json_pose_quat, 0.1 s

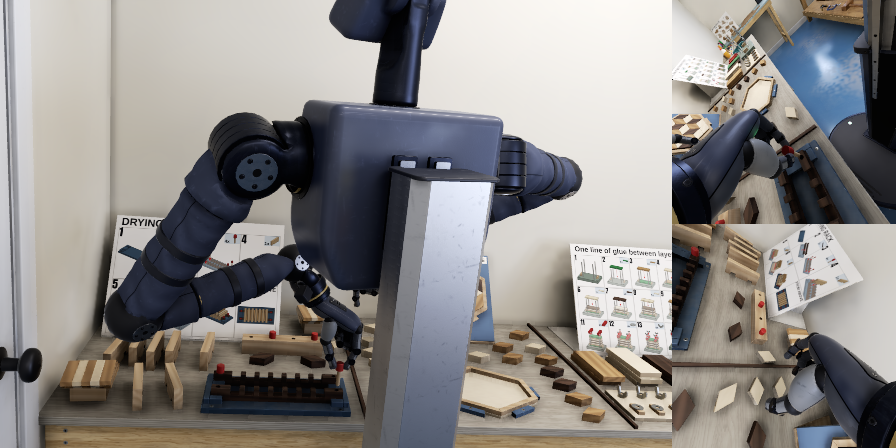R 389 -187 993, 0 -1 -100, 73 68 0, 47, tips 15 4 125, 15 89 125, 6 44 74, -10 40 66, -22 39 60. L 194 -18 957, 0 0 -100, 34 94 0, 2, tips 15 -35 124, 16 -61 125, 7 -45 63, -10 -43 56, -22 -41 51. Base. Camera -812 469 1491, 89 -40 -22, -39 -92 9
{"right": {"position": [0.389, -0.187, 0.993], "rotation": [0.000, 0.399, 0.917, -0.003], "gripper": 0.047, "thumb": [0.015, 0.004, 0.125], "index": [0.015, 0.089, 0.125], "middle": [0.006, 0.044, 0.074], "ring": [-0.010, 0.040, 0.066], "little": [-0.022, 0.039, 0.060]}, "left": {"position": [0.194, -0.018, 0.957], "rotation": [0.001, 0.171, 0.985, 0.001], "gripper": 0.002, "thumb": [0.015, -0.035, 0.124], "index": [0.016, -0.061, 0.125], "middle": [0.007, -0.045, 0.063], "ring": [-0.010, -0.043, 0.056], "little": [-0.022, -0.041, 0.051]}, "base": [0.000, 0.000, 0.000]}

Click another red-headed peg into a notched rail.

{"right": {"thumb": [0.015, 0.005, 0.125], "index": [0.015, 0.090, 0.125], "little": [-0.021, 0.039, 0.059]}, "left": {"position": [0.194, -0.018, 0.955], "rotation": [-0.001, 0.174, 0.985, -0.001], "gripper": 0.000, "thumb": [0.016, -0.049, 0.120], "index": [0.017, -0.048, 0.121], "middle": [0.007, -0.044, 0.063], "little": [-0.021, -0.041, 0.051]}}
